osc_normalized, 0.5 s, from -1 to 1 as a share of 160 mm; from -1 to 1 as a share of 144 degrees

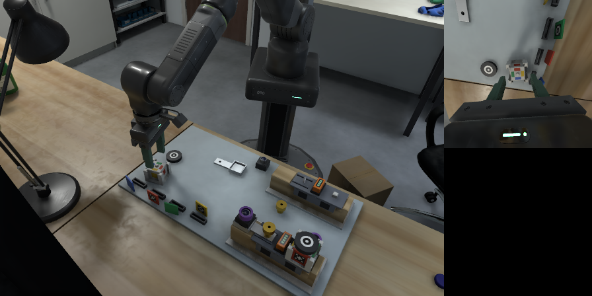R 610 -299 842, 0 0 -100, 99 -11 0, 53. Base. Camera 1187 1 1425, -73 -15 -66, -22 98 2

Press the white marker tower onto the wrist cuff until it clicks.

[-0.008, 0.001, -0.073, 0.000, 0.000, 0.000, 0.03, 0.000, 0.000, 0.000]
